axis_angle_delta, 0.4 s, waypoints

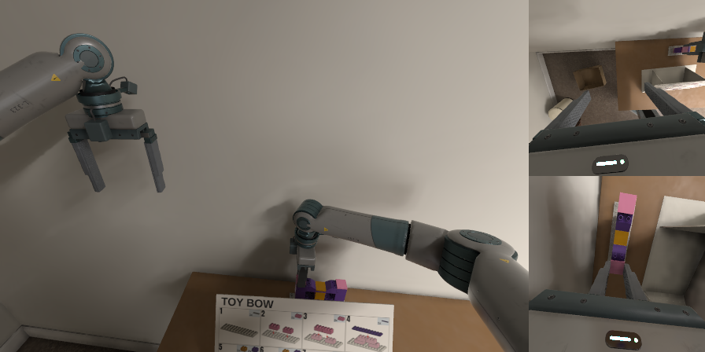R 654 -108 894, 1 0 -100, -100 7 -1, 31. L 599 313 1278, 0 0 -100, 0 -100 0, 128. Base. Camera 148 3 1568, 86 1 -50, 2 -100 0

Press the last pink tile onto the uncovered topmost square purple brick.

right position: -0.1 0.0 -1.3; gripper: 2.1
left position: -0.1 0.0 0.0
base: 0.0 0.0 0.0
